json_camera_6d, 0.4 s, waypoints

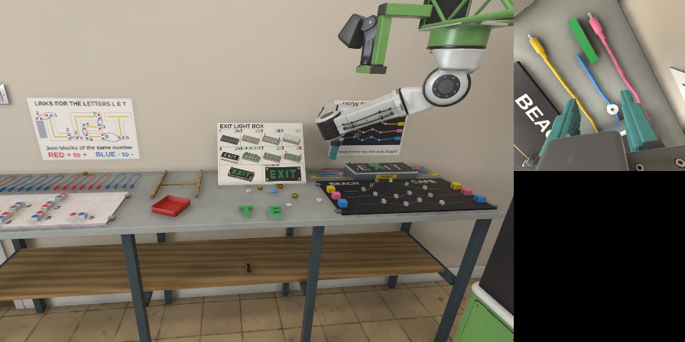R 392 -81 1434, -15 91 38, 25 -34 91, 50. Base. Camera 537, 2 -93 -36
{"arm": {"position": [0.392, -0.081, 1.434], "rotation": [-0.957, -0.230, 0.180, 0.252, -0.342, 0.905], "gripper": 0.050}, "base": [0.000, 0.000, 0.000]}

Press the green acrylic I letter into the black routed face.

{"arm": {"position": [0.318, -0.081, 1.435], "rotation": [-0.974, -0.139, -0.181, -0.120, -0.363, 0.924], "gripper": 0.050}, "base": [0.000, 0.000, 0.000]}
